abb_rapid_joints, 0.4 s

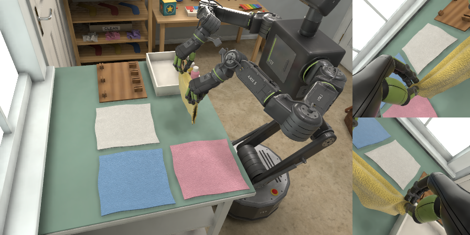R joints 90 40 -76 116 61 -87 64, 488 -103 994, 2 0 -100, 99 17 2, 2, tips 17 42 122, 23 58 125, 7 59 125, -10 43 56, -22 42 51. L joints 97 41 -85 115 64 -80 66, 493 105 994, 3 0 -100, -98 17 -2, 2, tips 18 -41 123, 25 -57 125, 7 -58 125, -10 -43 56, -22 -42 51. Torso joints 360. Base. Camera 808 848 1682, -22 -68 -70, -97 24 7
T_ROB_R: MoveAbsJ [89.7,40.0,-75.9,116.0,61.1,-86.5,63.8], vmax, fine, tool0;
T_ROB_R: g_MoveTo 1.8;
T_ROB_R: Set_thumb [17.2,41.9,122.2];
T_ROB_R: Set_index [23.3,58.5,124.7];
T_ROB_R: Set_middle [6.8,59.1,124.7];
T_ROB_R: Set_ring [-10.1,42.9,56.3];
T_ROB_R: Set_little [-22.0,41.8,50.8];
T_ROB_L: MoveAbsJ [97.3,41.0,-85.0,115.1,64.0,-80.3,65.8], vmax, fine, tool0;
T_ROB_L: g_MoveTo 1.9;
T_ROB_L: Set_thumb [17.8,-40.5,123.1];
T_ROB_L: Set_index [25.0,-57.1,125.4];
T_ROB_L: Set_middle [7.1,-57.8,125.0];
T_ROB_L: Set_ring [-10.3,-42.5,56.0];
T_ROB_L: Set_little [-21.7,-41.8,50.7];
Set_torso [360.3];
Set_base [0.0,0.0,0.0];

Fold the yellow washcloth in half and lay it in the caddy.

T_ROB_R: MoveAbsJ [89.8,40.0,-75.8,116.0,61.2,-86.6,63.8], vmax, fine, tool0;
T_ROB_R: g_MoveTo 0.0;
T_ROB_R: Set_thumb [18.3,63.2,112.1];
T_ROB_R: Set_index [21.5,46.8,120.3];
T_ROB_R: Set_middle [5.6,46.7,118.6];
T_ROB_R: Set_ring [-10.0,42.8,57.1];
T_ROB_R: Set_little [-21.5,42.0,51.5];
T_ROB_L: MoveAbsJ [97.3,41.2,-85.0,115.2,64.0,-80.3,65.7], vmax, fine, tool0;
T_ROB_L: g_MoveTo 0.0;
T_ROB_L: Set_thumb [18.1,-64.6,111.9];
T_ROB_L: Set_index [21.2,-42.5,119.5];
T_ROB_L: Set_middle [5.5,-45.3,118.6];
T_ROB_L: Set_ring [-10.5,-42.8,55.9];
T_ROB_L: Set_little [-21.0,-41.0,51.3];
Set_base [0.0,-0.2,0.0];
